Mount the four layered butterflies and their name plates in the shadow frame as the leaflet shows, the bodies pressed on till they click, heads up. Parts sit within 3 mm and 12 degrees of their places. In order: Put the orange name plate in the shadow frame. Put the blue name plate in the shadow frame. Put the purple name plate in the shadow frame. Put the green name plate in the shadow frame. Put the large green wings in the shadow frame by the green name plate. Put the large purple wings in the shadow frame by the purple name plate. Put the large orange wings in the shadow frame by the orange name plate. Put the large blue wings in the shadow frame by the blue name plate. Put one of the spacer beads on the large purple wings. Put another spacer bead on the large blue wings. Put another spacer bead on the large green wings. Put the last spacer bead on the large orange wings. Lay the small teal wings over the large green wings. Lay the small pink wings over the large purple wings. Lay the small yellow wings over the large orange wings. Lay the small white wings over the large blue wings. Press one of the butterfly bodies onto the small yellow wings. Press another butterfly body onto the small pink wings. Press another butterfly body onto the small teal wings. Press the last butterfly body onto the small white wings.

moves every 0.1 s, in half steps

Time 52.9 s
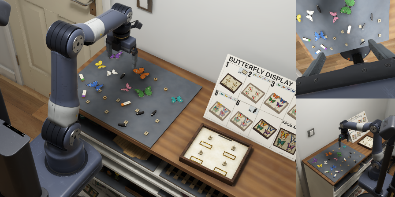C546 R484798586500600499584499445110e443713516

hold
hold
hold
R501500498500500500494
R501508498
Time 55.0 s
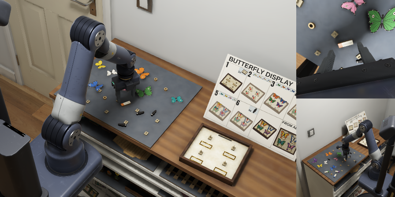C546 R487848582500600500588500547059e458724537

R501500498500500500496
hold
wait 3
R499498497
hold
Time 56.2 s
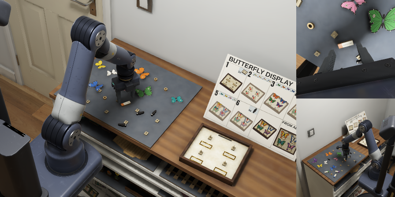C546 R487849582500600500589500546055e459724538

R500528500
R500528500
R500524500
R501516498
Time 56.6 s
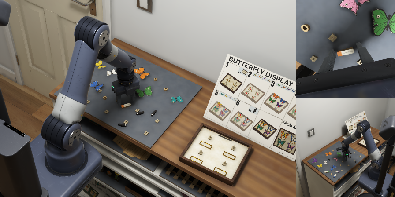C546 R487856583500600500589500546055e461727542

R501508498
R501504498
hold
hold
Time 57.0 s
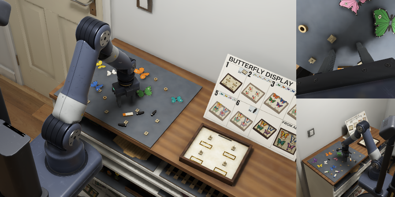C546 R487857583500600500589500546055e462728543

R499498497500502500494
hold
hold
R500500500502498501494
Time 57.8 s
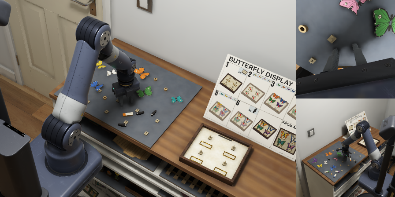C546 R487857583500600500589500546037e462728543

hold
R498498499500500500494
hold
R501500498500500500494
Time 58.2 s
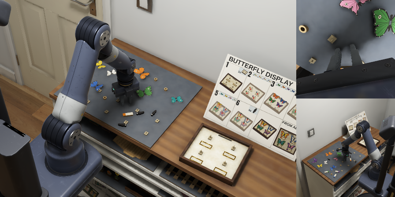C546 R487857583500600500589500546025e461728543

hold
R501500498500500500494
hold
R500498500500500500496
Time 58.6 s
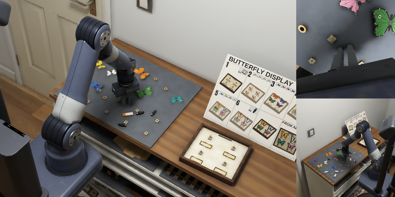C546 R487857583500600500589500546013e462728543

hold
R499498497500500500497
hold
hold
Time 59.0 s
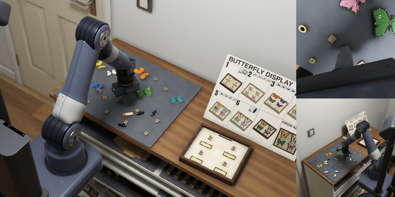C546 R487857583500600500589500546000e461728543

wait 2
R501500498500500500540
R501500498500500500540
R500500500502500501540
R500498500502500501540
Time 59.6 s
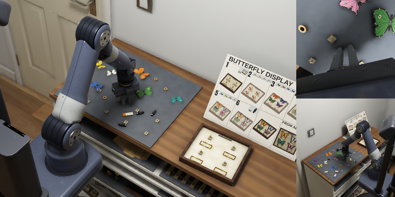C546 R487857583500600500589500546015e462728543

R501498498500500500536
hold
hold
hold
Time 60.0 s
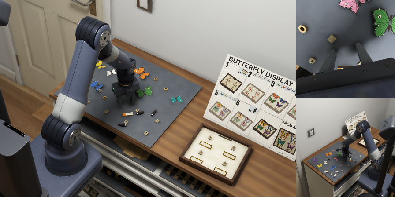C546 R487857583500600500589500546051e462728543

hold
hold
R499496497
R499488497
R501478498
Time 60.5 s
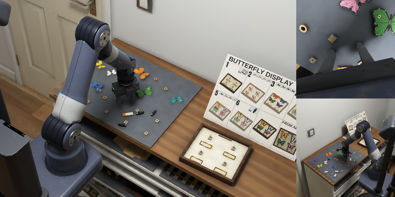C546 R487856583500600500589500546055e461727542

R501470498
R500472500
R498482499
R501490498
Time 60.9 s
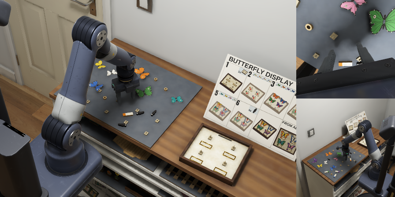C546 R487851583500600500589500546055e459725539

R501496498
hold
hold
R502500490500504500496
R503500482500508500500
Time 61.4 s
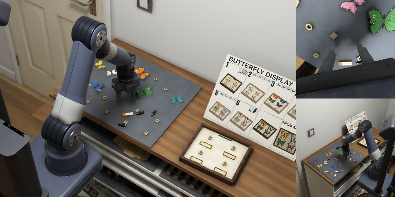C546 R487851582500600500589500545054e459725538

R505500472500514500500
R506502464500520500500
R507502455500524500500
R507502454500526500500
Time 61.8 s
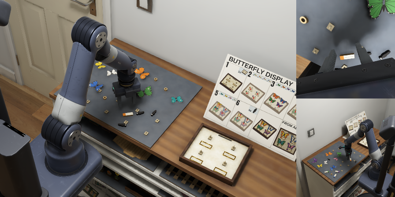C546 R489851575500600500595500532051e460723535

R507502460500522500500
R504502467500516500500
R502502477
R502500484
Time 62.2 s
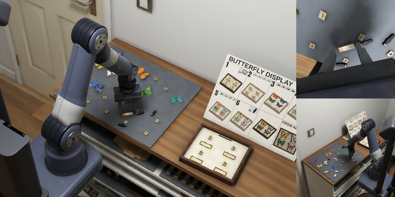C546 R489852568500600500598500521051e460722532

hold
hold
R501500498
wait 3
R500506500
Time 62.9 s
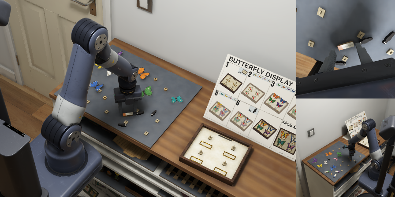C546 R490852567500600500598500521051e460722531

R500514500
R498520499
R498522499
R500516500
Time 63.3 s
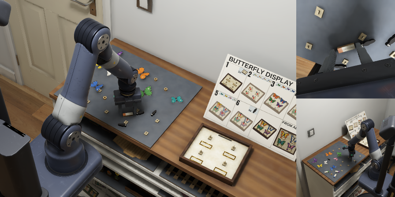C546 R490856567500600500598500521051e462724534

R501510498
R501504498
hold
R500500500500500500494
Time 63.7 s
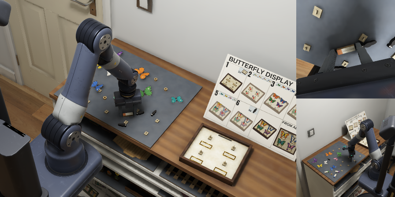C546 R490857567500600500598500521051e463724535

hold
R499498497500500500494
hold
R501498498500500500494
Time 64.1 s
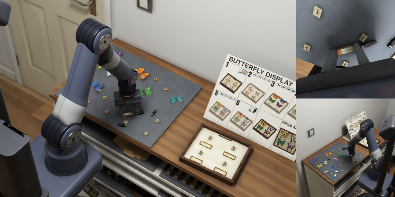C546 R490857567500600500598500521043e463724535

hold
hold
hold
R498490499
R501480498
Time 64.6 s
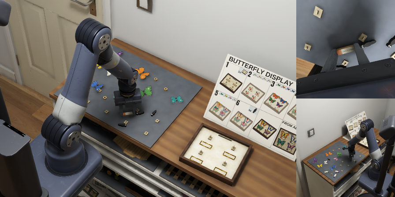C546 R490857567500600500598500521043e463724534

R509462495
R521450489501504498500
R546446477503512497500
R567452466503518497500
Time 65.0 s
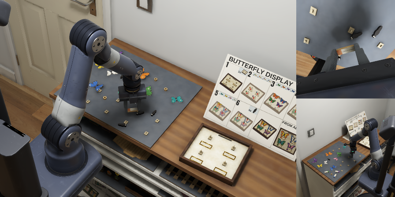C546 R497845563501600502599498515043e460720527

R581466459504522495500
R588478457505524493500
R593486455507524494500
R593490455507526494500
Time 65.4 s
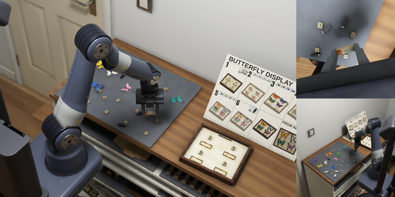C546 R516841554505600506600495497043e464719520

R590494456506526496500
R593496455506526496500
R593498455507524494500
R593498455507524494500
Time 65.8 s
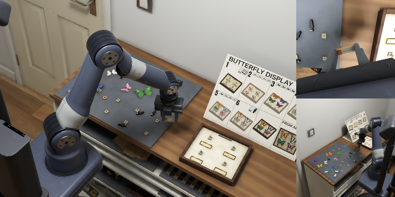C546 R534840545509599509598493480043e473722516

R593498455509526495500
R590496456508526497500
R593498455508526497500
R590500456508524497500
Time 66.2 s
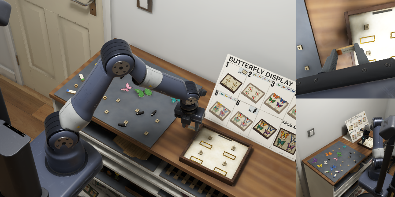C546 R554840535514598512591492460043e484727512

R583504459508520497500
R569510467506514496500
R551514475503508497500
R530516484501504498500
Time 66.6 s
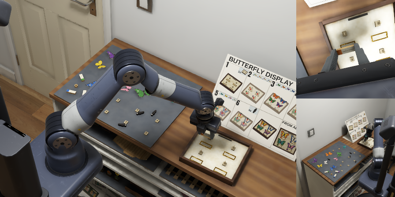C546 R571843527517597515586493450043e493734508

R514516492
R505512498
hold
hold
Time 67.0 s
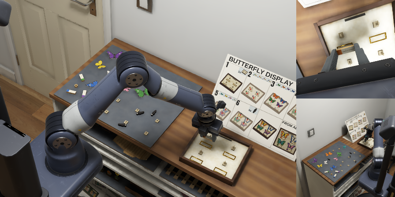C546 R572845526518597515586492449043e495736508

hold
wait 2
R496498500
hold
hold
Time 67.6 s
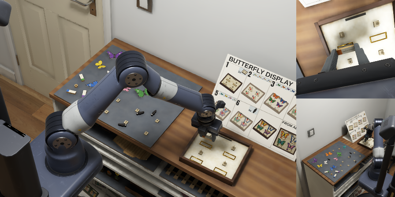C546 R572845527517597515586492449043e495736508

hold
R498502499
R498506499
R499508497
R499510497
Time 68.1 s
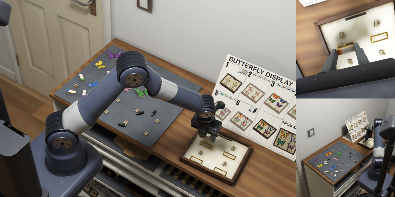C546 R572846526517597515586492449043e495736508

R497510497
R497508497
R499508497499500502500
R499508497
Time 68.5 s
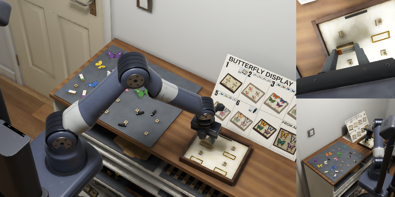C546 R571848526517597515586493449043e496737508

R498510499
R496510499
R497508497
R499508497
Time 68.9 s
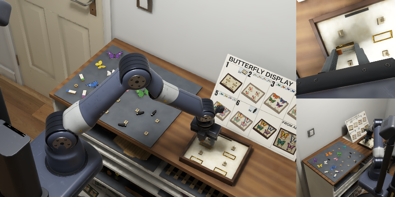C546 R571851526516598515586493449043e497738508

R498510499
R500508500
R500508500
R498508499
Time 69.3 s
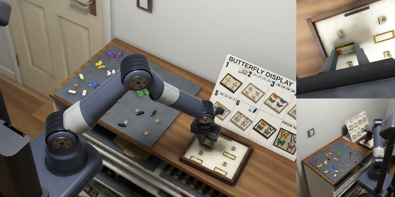C546 R571853525517598515586493449043e499739508

R496506499
R492504499
R492502499497500503500
R494502498492500510500
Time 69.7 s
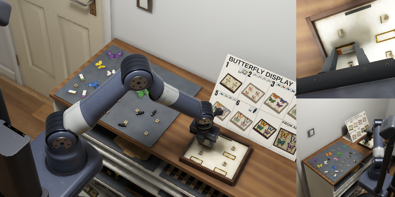C546 R571854525516598514586493449043e499739508

R496502499488500515500
R498504499485500516500
R498504499485500516500
R498504499487500516500
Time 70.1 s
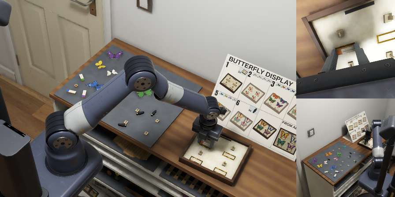C546 R570855525505600504586498450043e502744511

R498502499491500512500
R500500500496500505500
hold
hold
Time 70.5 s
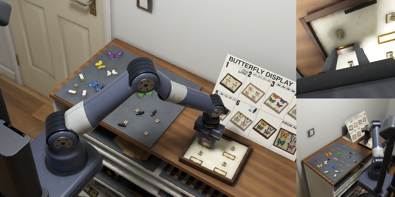C546 R571855525499600499586501450043e504746513

hold
R498498499500500500510
R498498499500500500507
hold
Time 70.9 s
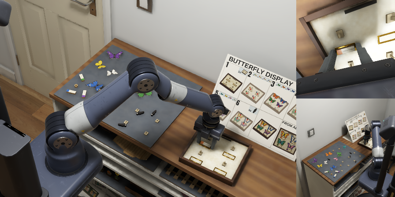C546 R571855525499600499586501450050e504746513

hold
R498494499
R498484499
R492470503500500500505
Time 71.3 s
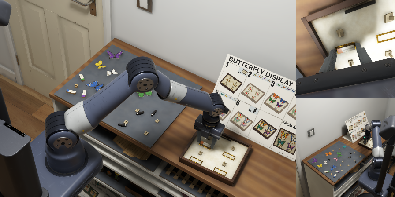C546 R570853525499600499586501450050e503745512

R481458510
R458454520501498498500
R432462531
R415472542500498500500
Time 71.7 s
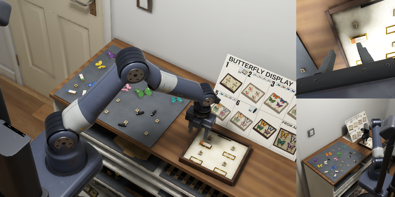C546 R560844531500600500587500451055e495737514

R408482543499496502500
R405488546499494502500
R405494546500494500500
R405498544
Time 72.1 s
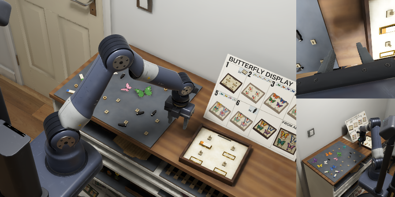C546 R539842542500600499589500454055e482728518

R405498544502496501500
R407498545502494501500
R405498546501494503500
R405500544499496502500
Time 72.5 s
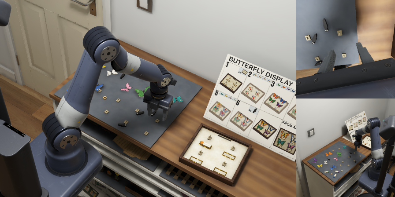C546 R518842552500600499590500457055e470722521

R407500545500496500500
R405500546502494501500
R405500546502494501500
R407498545501496503500
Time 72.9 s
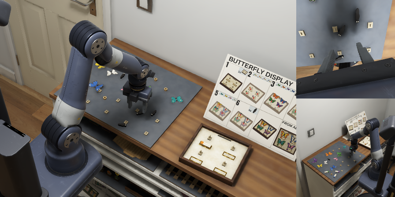C546 R498842562500600499592499461055e460719524

R407498545501496503500
R407500545502494501500
R406500547502494501500
R406498547499496502500
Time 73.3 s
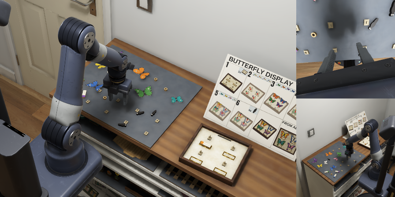C546 R477842573500600500593499464055e451717526

R407500545499496502500
R406500547502494501500
R406500547502494501500
R406498547501496503500
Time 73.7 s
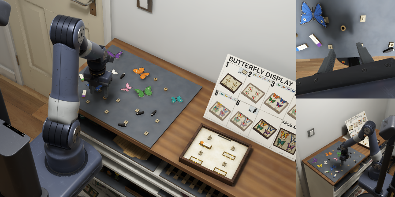C546 R456842583501600499595499468055e443718531

R408498548501496503500
R406502547501494503500
R407506545501494503500
R413512546
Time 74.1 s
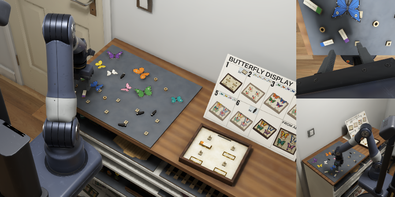C546 R436843593500600500596500472055e435720537

R425522539500498500500
R443530529
R465532518
R486526509
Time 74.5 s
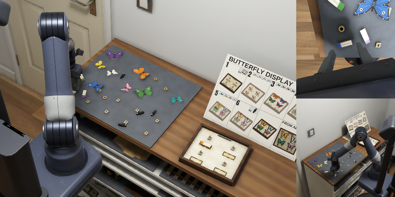C546 R425850599501600499596499472055e429725545

R497518501
R501510498
R501504498
hold
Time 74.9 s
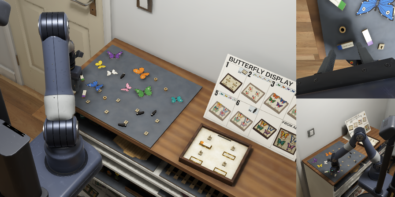C546 R425852599501600500596499472055e429726548

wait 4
R503498497
R505498498
hold
hold
hold
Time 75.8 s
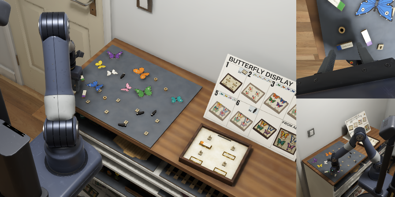C546 R425852599501600500596499472055e429726547

R501506498
R500514500
R500520500502498501500
R500520500
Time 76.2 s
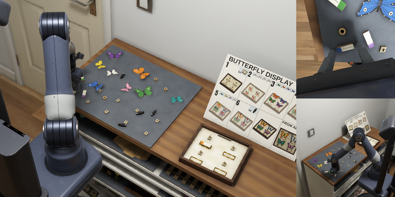C546 R425855600500600500596500473055e429727549

R501516498
R501510498
hold
R501500498
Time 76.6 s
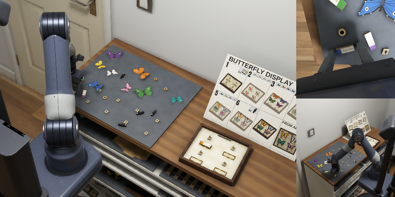C546 R425857600500600500596500473055e428728551

R501500498500500500494
hold
R501498498500500500494
hold
